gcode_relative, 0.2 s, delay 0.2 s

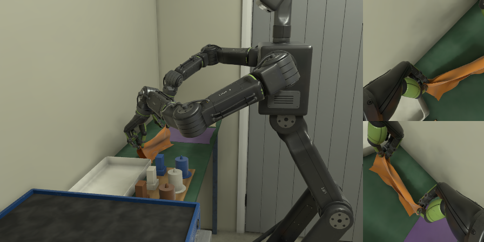R 509 -107 93, -25 -3 -97, 96 11 -25, 0, tips 16 31 124, 24 46 124, 7 47 125, -10 43 56, -22 42 51. L 561 87 70, -20 3 -98, -96 18 20, 0, tips 14 -41 123, 23 -52 126, 2 -50 123, -10 -43 56, -22 -42 51. Base. Camera 150 1289 532, 19 -94 -28, -98 -19 -2

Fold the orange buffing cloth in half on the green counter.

T1 G91 G1 X3.3 Y-0.4 Z-6.2 A-0.5 B0.7 C0.0 S0.0
T2 G91 G1 X2.7 Y-0.1 Z-2.3 A0.4 B0.5 C0.0 S0.0
